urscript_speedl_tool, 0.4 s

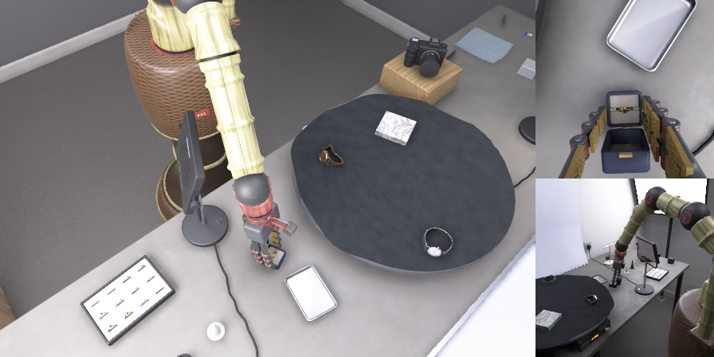R 8 979 473, 16 98 -8, -46 0 -89, 51. Camera 1012, 0 81 59, 100 0 0

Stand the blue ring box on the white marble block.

speedl(in_tool([0.026, -0.010, -0.148, 0.00, 0.00, 0.00]), a=5)
rq_move(162)
